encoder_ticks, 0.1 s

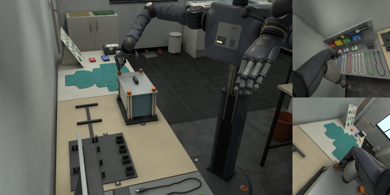R joints 74 92 -100 112 51 -90 134, 335 -568 1019, 1 -1 -100, -24 -97 0, 0, tips 21 43 80, 18 45 124, 6 43 74, -10 40 66, -22 39 60. L joints 99 58 -72 92 75 -84 33, 598 332 1325, 0 0 -100, -100 0 0, 96, tips 15 12 123, 21 -106 124, 4 -106 125, -13 -107 122, -28 -104 102. Torso joints 849. Base. Camera 1279 594 1638, -63 -62 -48, -70 71 1
2891,3091,905,3327,2623,1029,3572,0,21,43,80,18,45,124,6,43,74,-10,40,66,-22,39,60,3176,2707,1226,3096,2905,1088,2420,96,15,12,123,21,-106,124,4,-106,125,-13,-107,122,-28,-104,102,849,0,0,2048

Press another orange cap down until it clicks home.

2902,3111,927,3353,2637,998,3551,0,21,44,81,16,54,127,6,43,74,-10,40,67,-22,39,60,3176,2712,1227,3099,2907,1088,2418,96,15,12,123,21,-106,124,4,-106,125,-13,-107,122,-28,-104,102,849,0,0,2048
